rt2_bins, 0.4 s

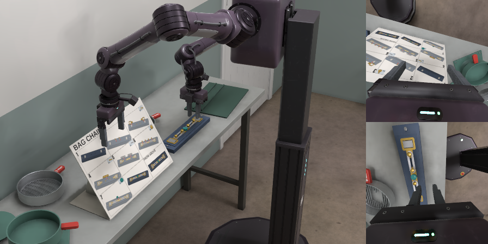R 332 -46 120, 1 0 -100, -99 16 -1, 29. L 434 463 288, 0 0 -100, 0 100 0, 110. Base. Camera -409 1855 1259, 33 -80 -50, -93 -38 -2

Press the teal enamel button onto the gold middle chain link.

0 113 135 138 128 128 128 188 128 128 128 128 128 128 0 128 128 128
